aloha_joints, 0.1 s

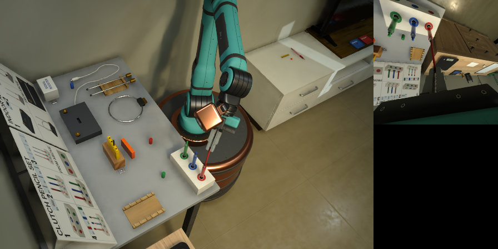R joints -63 -19 115 -21 50 35, 351 446 246, 49 38 -79, -60 80 0, 4. Camera 827 902 1152, -39 -49 -78, -86 49 12
[-1.108, -0.324, 2.004, -0.360, 0.879, 0.609, 0.04]

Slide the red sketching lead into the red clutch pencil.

[-1.109, -0.320, 2.053, -0.376, 0.831, 0.634, 0.00]
